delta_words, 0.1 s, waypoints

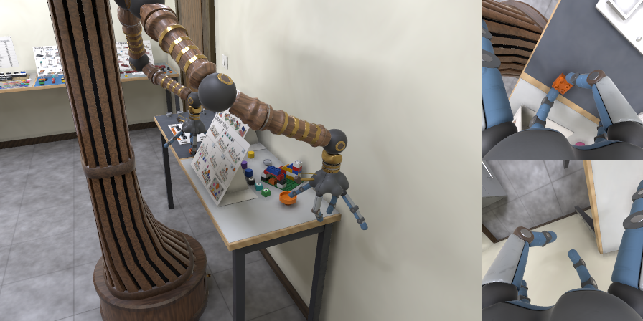R 301 746 1052, 0 100 0, 67 0 74, 41, tips 0 -30 179, 146 0 158, 0 30 179, -146 0 157. L -267 837 1790, -11 99 -3, -23 0 97, 29, tips 0 23 179, 146 0 157, 0 -25 179, -146 0 157. Base. Camera 864, 0 45 89, 100 0 0

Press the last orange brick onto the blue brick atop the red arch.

R right 0 tipaway 0 open 1t500500500i499500501m500500500r500500501 L right 3 up 25 near 2 close 19t500474482i493500506m500539472r507500506 B500500500
